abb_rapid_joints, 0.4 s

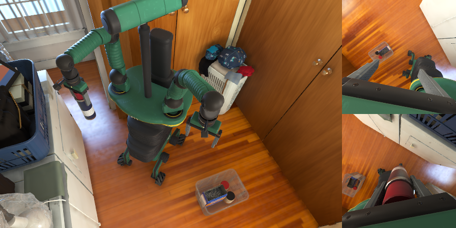R joints 6 -7 6 94 1 92 0, 369 -193 1146, 0 0 -100, 0 -100 0, 63. L joints 42 14 0 51 0 115 -42, 340 449 1241, 0 0 -100, 0 -100 0, 110. Torso joints 547. Base. Camera 819 502 2078, -52 -22 -82, -45 89 5
T_ROB_R: MoveAbsJ [6.1,-6.9,6.1,94.2,0.6,92.5,0.1], vmax, fine, tool0;
T_ROB_R: g_MoveTo 62.8;
T_ROB_L: MoveAbsJ [42.3,14.1,0.0,50.6,0.1,115.3,-42.3], vmax, fine, tool0;
T_ROB_L: g_MoveTo 110.0;
Set_torso [546.6];
Set_base [0.0,0.0,0.0];

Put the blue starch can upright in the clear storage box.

T_ROB_R: MoveAbsJ [6.1,-7.1,6.1,94.2,0.7,92.6,0.0], vmax, fine, tool0;
T_ROB_R: g_MoveTo 53.1;
T_ROB_L: MoveAbsJ [42.3,13.9,-0.1,50.7,0.0,115.2,-42.4], vmax, fine, tool0;
Set_base [6.1,30.1,13.8];
